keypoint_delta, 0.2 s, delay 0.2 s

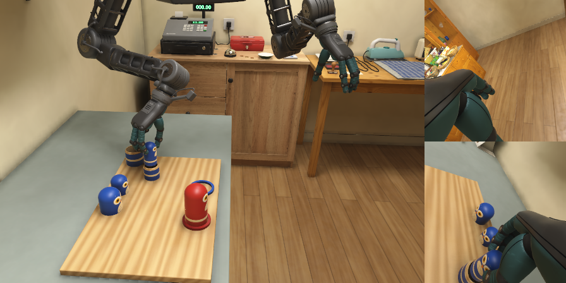R -180 477 869, -4 100 4, -72 0 -70, 30, tips 15 21 124, 24 65 125, 6 68 125, -10 43 56. L 350 301 948, 0 100 0, -52 0 85, 96, tips 15 12 123, 21 -106 124, 4 -106 125, -13 -107 122. Base. Camera 1405, 1 47 89, 100 -1 0

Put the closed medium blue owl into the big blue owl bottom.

R499530500490500491511500512t500515497i499493498m500492497r500500500 L499500500 B500500500
